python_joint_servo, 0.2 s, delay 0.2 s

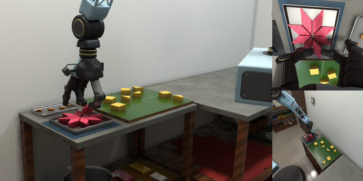R joints -5 45 -12 108 17 27 3, 703 -46 833, 3 -1 -100, 93 -37 4, 21, tips 0 -24 158, 30 96 176, 0 20 160, -30 95 176. Torso joints 535. Camera 99 906 1174, 39 -89 -24, -91 -41 2
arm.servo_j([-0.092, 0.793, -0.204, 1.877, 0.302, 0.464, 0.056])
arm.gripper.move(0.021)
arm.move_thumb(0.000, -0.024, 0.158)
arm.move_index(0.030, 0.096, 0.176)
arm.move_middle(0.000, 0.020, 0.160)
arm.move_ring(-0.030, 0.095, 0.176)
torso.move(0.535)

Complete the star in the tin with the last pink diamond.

arm.servo_j([-0.095, 0.808, -0.198, 1.878, 0.306, 0.448, 0.060])
arm.gripper.move(0.007)
arm.move_thumb(0.000, -0.020, 0.156)
arm.move_middle(0.000, 0.012, 0.156)
arm.move_ring(-0.030, 0.095, 0.175)
